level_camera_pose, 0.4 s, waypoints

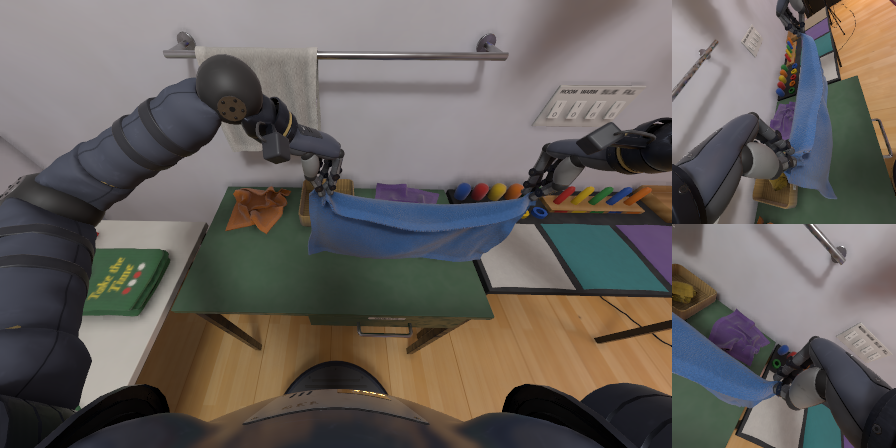R 385 306 323, 0 100 4, 2 -4 100, 0, tips 14 35 124, 22 50 126, 5 48 126, -13 47 122, -28 49 109. L -22 307 331, 3 100 1, -89 3 -45, 0, tips 19 -38 126, 23 -54 127, 5 -51 127, -13 -47 122, -28 -49 109. Base. Head 0 52. Camera 1456, 0 79 62, 100 0 0
R596577331500600504502496600000t500500500i500500500m500500500r500500500l500500500 L495577333503600501411503455000t500500500i500500500m500500500r500500500l500500500 B500500500 E500500

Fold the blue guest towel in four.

R597578339500600510502490599000t505535483i496479489m500489494r500501500 L494578341503600502411503455000t501461480i496523489m499512493 E501500
